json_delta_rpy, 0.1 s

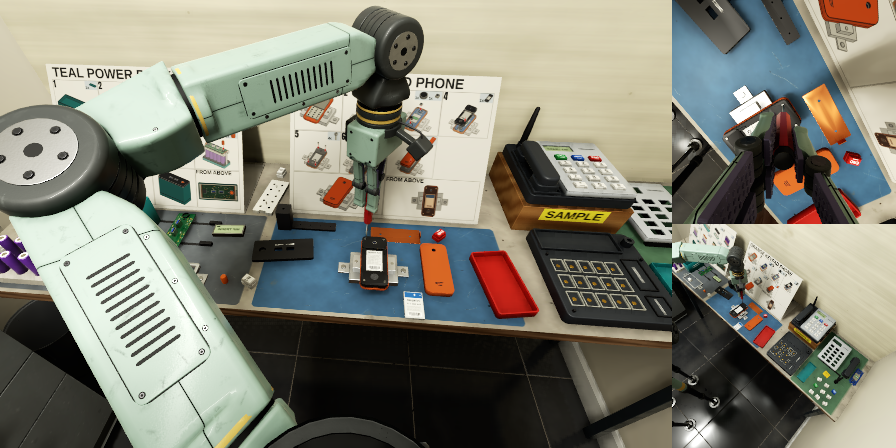R 679 -26 945, 0 0 -100, 84 -55 0, 13. Base. Head 4 45. Camera 236 5 1319, 70 5 -71, 6 -100 0

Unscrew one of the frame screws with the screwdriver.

{"arm": {"position": {"x": 0.4, "y": 0.9, "z": 0.0}, "rotation": {"roll": 0.3, "pitch": 0.0, "yaw": 12.3}, "grip": 0.00}}
